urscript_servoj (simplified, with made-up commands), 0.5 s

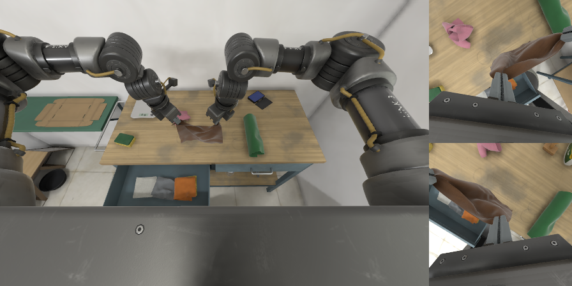R joints 91 10 -90 103 -80 -10 137, 506 -9 1112, 19 19 -96, 71 -70 0, 2. L joints 97 33 -98 117 -71 -7 129, 505 156 1116, 19 -19 -96, -71 -71 0, 3. Torso joints 896. Base. Head 0 59. Camera 118 0 1576, 52 0 -86, 0 -100 0
right: servoj([1.5862, 0.1800, -1.5626, 1.8052, -1.3897, -0.1818, 2.3885])
right: rq_move(250)
left: servoj([1.6953, 0.5707, -1.7172, 2.0459, -1.2366, -0.1176, 2.2521])
left: rq_move(249)
set_torso([0.896])
set_base([0.000, 0.000, 0.0000])
set_head([-0.0015, 1.0283])

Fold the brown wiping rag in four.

right: rq_move(255)
left: rq_move(244)
